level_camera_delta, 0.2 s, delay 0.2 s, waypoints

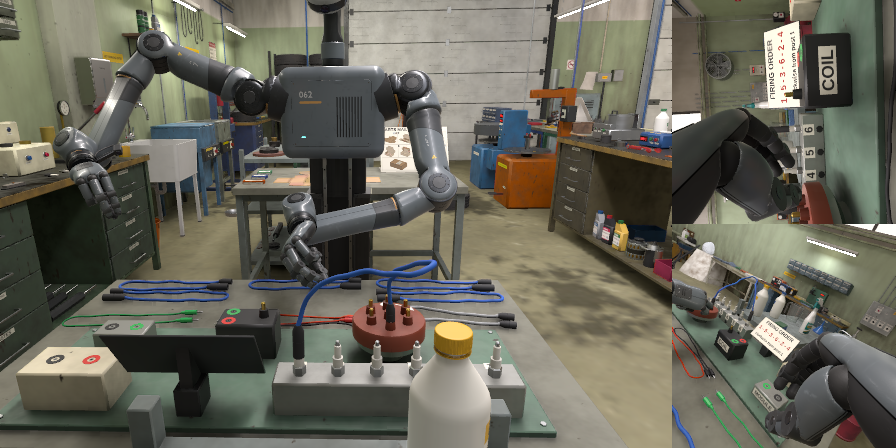R -507 246 977, 37 91 -19, 42 -34 -84, 24, tips 17 27 124, 25 67 124, 6 67 124, -13 40 67. L -40 354 827, 61 54 -59, 55 24 80, 19, tips 17 -29 124, 25 -64 125, 6 -65 125, -13 -40 67. Base. Camera 473, 0 28 96, 100 1 0

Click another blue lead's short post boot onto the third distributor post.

R500500500500500500501t500500500i500500500m500500500r500500499 L552522581515475519499t500500500i500500500m500500500r500500500 B500500501
